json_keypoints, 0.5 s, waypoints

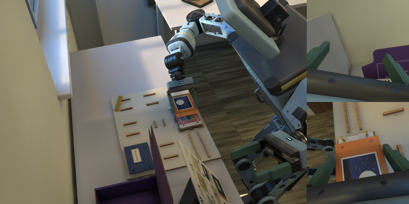R 382 -163 856, 1 73 -69, 100 -1 0, 98. L 430 464 1247, 99 7 -8, 3 -90 -44, 110. Base. Camera 693 872 1855, -12 -74 -66, -97 23 -8
{"right": {"points": [380.7, -250.1, 938.4, 322.8, -162.3, 856.1, 440.3, -163.4, 856.1]}, "left": {"points": [310.4, 455.7, 1257.0, 431.5, 406.0, 1218.7, 427.7, 522.9, 1275.5]}, "base": [0.0, 0.0, 0.000]}

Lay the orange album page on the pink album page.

{"right": {"points": [376.8, -242.8, 937.4, 323.7, -155.2, 855.1, 431.2, -155.9, 855.0]}, "left": {"points": [310.5, 455.7, 1257.4, 431.6, 405.9, 1218.8, 428.0, 522.9, 1275.4]}, "base": [0.0, -0.1, 0.000]}
